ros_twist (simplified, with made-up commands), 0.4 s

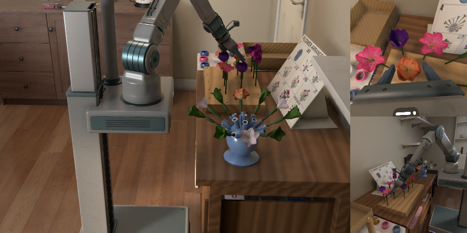R 472 528 140, 61 20 -77, 31 -95 0, 75. Base. Camera 242 -1600 889, -3 89 -45, 100 4 0

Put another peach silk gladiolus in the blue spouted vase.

twist: {linear: {x: 0.003, y: 0.000, z: -0.011}, angular: {x: 0.00, y: 0.00, z: 0.00}}
gripper: {position: 0.075}
cmd_vel: {linear: {x: 0.000, y: 0.000}, angular: {z: 0.000}}
